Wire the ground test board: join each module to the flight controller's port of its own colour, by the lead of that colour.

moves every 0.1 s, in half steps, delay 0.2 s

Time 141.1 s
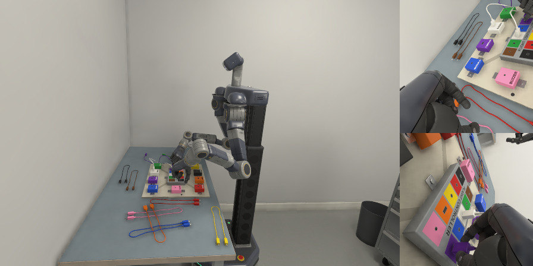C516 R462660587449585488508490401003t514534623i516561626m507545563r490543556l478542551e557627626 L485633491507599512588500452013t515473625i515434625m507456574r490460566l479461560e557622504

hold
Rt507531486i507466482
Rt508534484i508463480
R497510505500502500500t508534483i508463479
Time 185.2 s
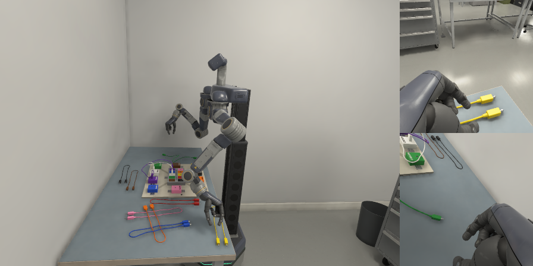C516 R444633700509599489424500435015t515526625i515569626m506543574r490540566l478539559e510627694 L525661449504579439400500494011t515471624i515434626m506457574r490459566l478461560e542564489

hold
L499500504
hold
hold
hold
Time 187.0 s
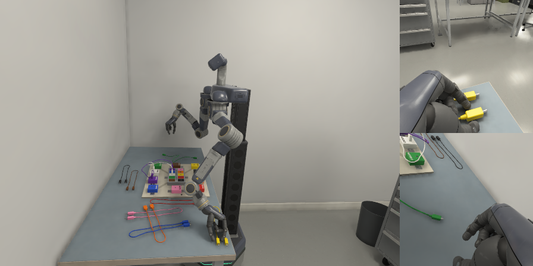C516 R444633700509599489424500435015t515526625i515569626m506543574r490540566l478539559e510627694 L527671437503579439400500495011t516471624i515435625m506457574r490459566l478461560e539573490

Lt499496500i500505500
Li500505500
Lt499496500i500506500
Lt499496500i501506500
Lt499496500i501507500
Lt499498500i500504500
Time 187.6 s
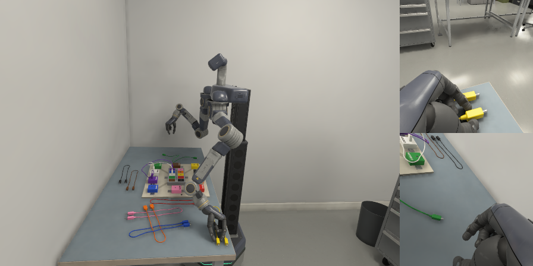C516 R444633700509599489424500435015t515526625i515569626m506543574r490540566l479539559e510627694 L528671437504579439400500495005t516468624i516439626m506457574r490459566l478461560e539573490

Lt500495498i501507497m500500499l501500499
Lt500490496i502512495m500500497r500500497l501500497
Lt501485495i503516494
L500498502t500485495i502514494m501500497r500500497l501500497
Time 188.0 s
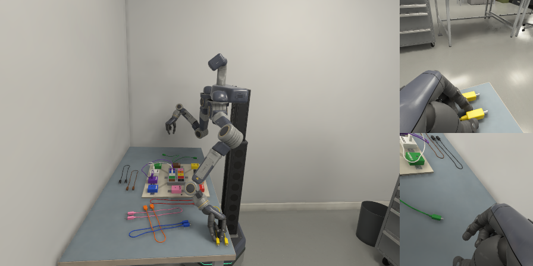C516 R444633700509599489424500435015t515526625i515569626m506543574r490540566l479539559e510627694 L528671437504579439400500495002t516467625i516442627m506457574r490459566l479461560e539573490

L490484508502496500500t500486496m501500497r500500497l501500497
L476468517506488501500t500489496i501512495m500500497
L447460535512476503500t500493498i501508498m500500497r500500497l500500498
L422462554518466504500t500494498i501506498m500500497r500500497l500500498e446490494
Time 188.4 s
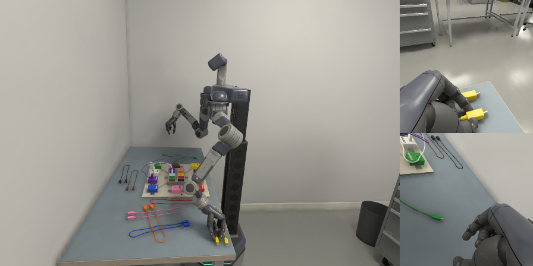C516 R444633700509599489424500435015t515526625i515569626m506543574r490540566l478539559e510627694 L526670438504579439400500494001t516466624i516443625m507457570r490460562l479461556e539572490

L406466563521460505500t500492498i501508498m500500497l500499498
L401474566521458507500t501491498i502510497m500500497r499499498
L401482568523456509500t501489497i502511496m500500497l500499499
L403484569522456511500t502488496i502512495m500499498r500499498l500499499
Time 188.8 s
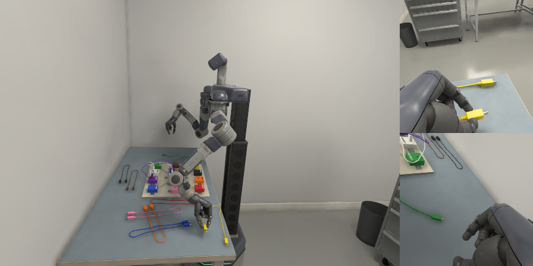C516 R444633700509599489424500435015t515526625i515569626m506543574r490540566l479539559e510626694 L511662449515586452404500470002t515466624i516443626m507456567r491460559l479461553e529570489

L402486571520456513500t502486496i502514495m500499498r500499498l500499499
L405488569517456514500t502486495i502514495l500499499e434516518
L405490569517456516500m500499499r500499499e440514520
L405492569516458518500r500498499e451516520
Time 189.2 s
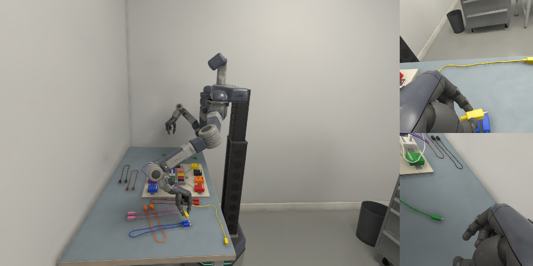C516 R444633700509599489424500435015t515526625i515569626m506543574r490540566l479539559e510626693 L489659465520594473420500440002t516466624i516443625m507456564r490459557l479459552e514575491

L407494569514458520500t501488496i502513495e462516516
L407496569512456521500t502486496i503514495e472516514
L407496569511456523500e481514510
L407498569509456523500
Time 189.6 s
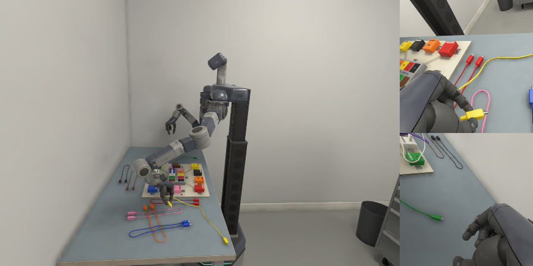C516 R444633700509599489424500435015t515526625i515569626m506543574r490540566l479539559e510626693 L467657481514599491444500417002t516466624i516443626m507455563r490457556l478458551e503578495

L407500569507456524500
L408502572505456524500
L410504572503456525500
L413506569501458525500e513526507
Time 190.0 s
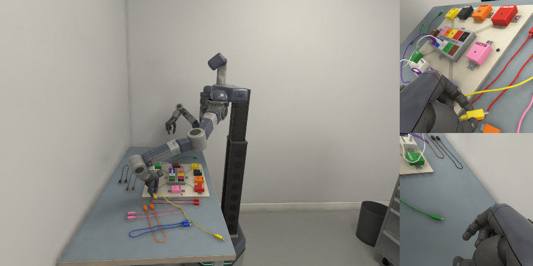C516 R444633700509599489424500435015t515526625i515569626m506543574r490540566l479539559e510626693 L447657495501600500471500404002t516465624i518443626m507455563r490457556l478458551e501582498

L428510556500466520500e507522508
L450512542498476516500e505520507
L475508521500486510500
L493502505
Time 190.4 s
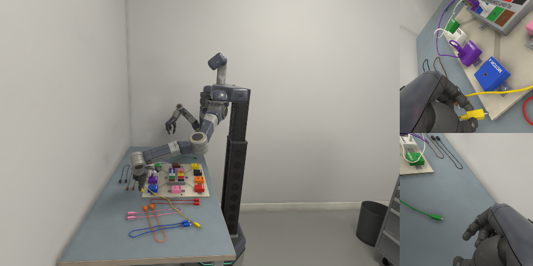C516 R444633700509599489424500435015t515526625i515569626m506543574r490540566l479539559e510626693 L425659511483599499505500400002t516465624i518443626m507455563r490457556l478458551e503588500

Lt503489496i501512495
Lt503493498i500508497
Lt502494499i499507498m500501501r499500501
Li500506498r499501501l500500501
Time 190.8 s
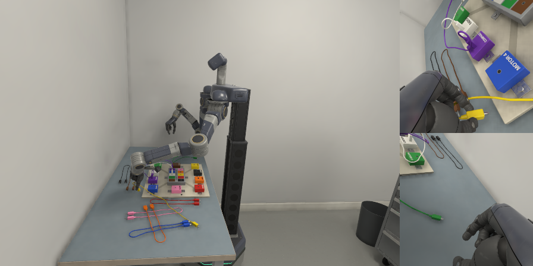C516 R444633700509599489424500435015t515526625i515569626m506543574r490540566l478539559e510626693 L421660514479598498511501401002t516465624i517443626m507455563r490457556l478458551e504590500

Lm500501502
Lt498493498i501509498r500501501
L504500501
L504510501
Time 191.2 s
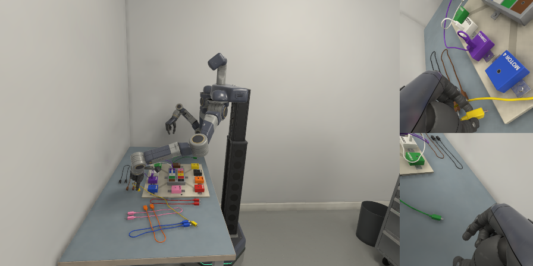C516 R444633700509599489424500435015t515526625i515569626m506543574r490540566l479539559e510626693 L421660514479598498511501401002t517466625i516442626m507456564r490458557l478458552e504590500

L504522501
L504526501
L506524501
L510512500499500506500
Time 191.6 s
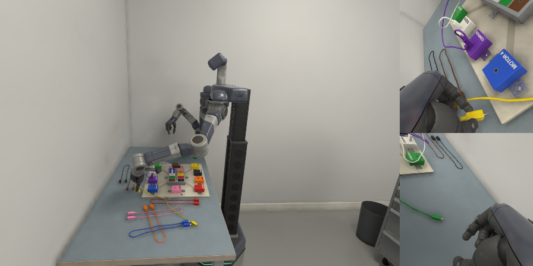C516 R444633700509599489424500435015t515526625i515569626m506543574r490540566l478539559e510626693 L422662514479598498511501401002t515467625i516443626m507456565r490458557l478458552e503591501

L516498502498500510500
L522492503497500514500
L524492503498500518500
L522496503500500520500e552514497
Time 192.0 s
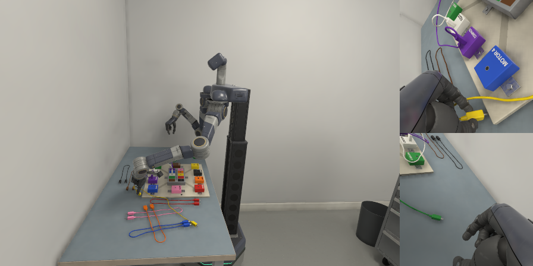C516 R444633700509599489424500435015t515526625i515569626m506543574r490540566l479539559e510626693 L423666514477597498511500401002t515467625i516443626m507456565r490458557l478458552e507594501

L520498502498500518500
L514498503498500510500
hold
hold
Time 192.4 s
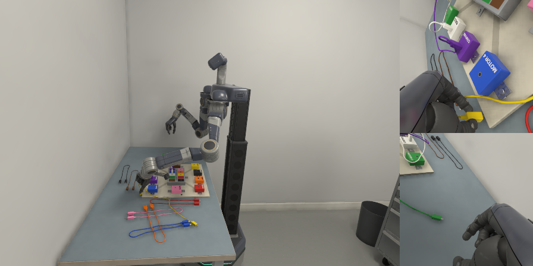C516 R444633700509599489424500435015t515526625i515569626m506543574r490540566l478539559e510626693 L427665514464593496511500401002t514467625i516443626m507456565r490458557l478458552e519597500

hold
hold
L502480502500502500500t503492498i502509497
L505460507500506500500t503491497i502510496
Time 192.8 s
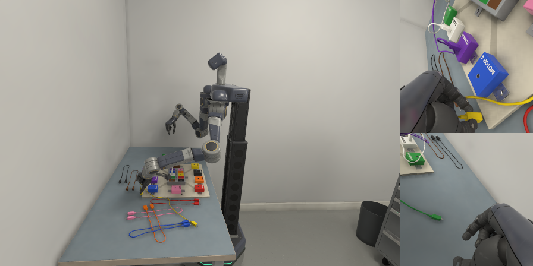C516 R444633700509599489424500435015t515526625i515569626m506543574r490540566l479539559e510626693 L428664515461592496511500401002t514467625i516443626m507456565r490458557l478458552e520597500

L521446523500518502500m500499499r500499499
L542438542501530504500t501490497l501500499
L561444559501542506500t501489497m500499498e532482487
L572458571499552506500t501487496i501512496l500500499e529484488
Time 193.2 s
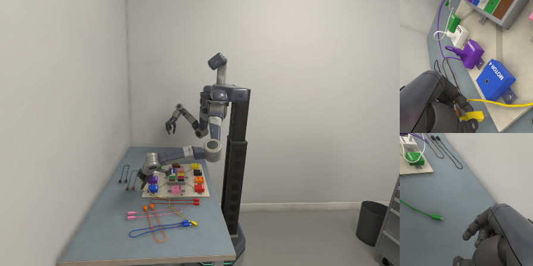C516 R444633700509599489424500435015t515526625i515569626m506543574r490540566l479539559e510626693 L429657517461592498504500400003t515467624i516444626m507456565r490458557l478458552e522595499

L577470577501556506500t501486496i502514495r500500499e524492495
L577478579503558507500t502484495i503516494e519496498
L577486579503558507500t502482494i503518493e510498500
L579494579503558507500t502480493i503519492e504502501
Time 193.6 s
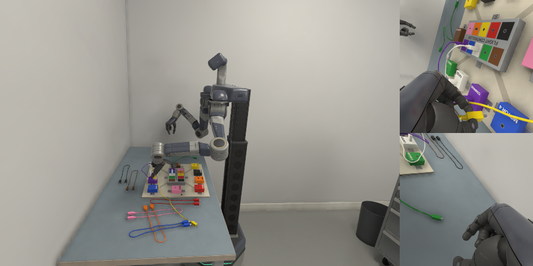C516 R444633700509599489424500435015t515526625i515569626m506543574r490540566l479539559e510626693 L442648530458590510473499404003t515467624i516444626m507455563r490457556l478458551e529592497

L578500581505560505500e498504502
L576504580505558505500e489506504
L571512577505556503500e483508504
L566520570505552503500e476510505
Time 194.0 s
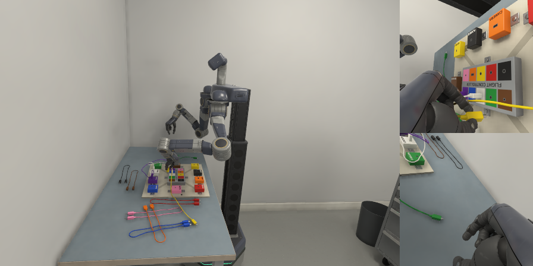C516 R444633700509599489424500435015t515526625i515569626m506543574r490540566l478539559e510626693 L459645548462588530434497425002t514466624i516444626m507455563r490457556l478458551e531592497

L548524552503538503500e480514508
L530526529502522500500e486514507
L515518514502510500500t503483494i503517493
Lt502489497i502511496
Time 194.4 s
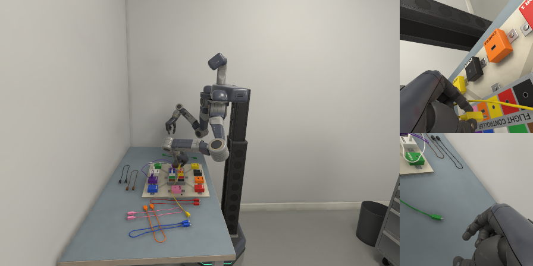C516 R444633700509599489424500435015t515526625i515569626m506543574r490540566l479539559e510626693 L476649566476585547409497459002t514466624i516444626m507455563r490457556l478458551e527594498

Lt502491498i501509497
hold
Lt502490497
hold
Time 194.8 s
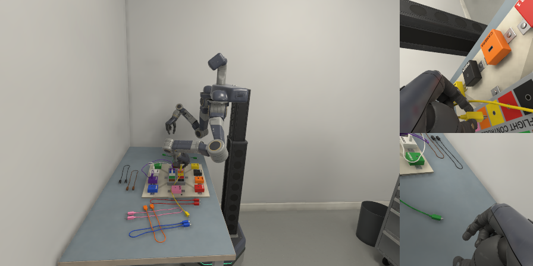C516 R444633700509599489424500435015t515526625i515569626m506543574r490540566l478539559e510626693 L477652568478585549407497463003t514467625i516444626m507455563r490457556l478458551e527595498

hold
hold
hold
L500508498508502493500
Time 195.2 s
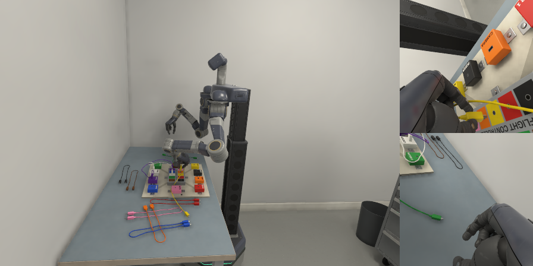C516 R444633700509599489424500435015t515526625i515569626m506543574r490540566l479539559e510626693 L477652568478585549407497463003t514467624i516444626m507455563r490457556l478458551e527595498

L501518496515506487500
L499522496516506485500
L499518496513504488500
L500512498508502493500
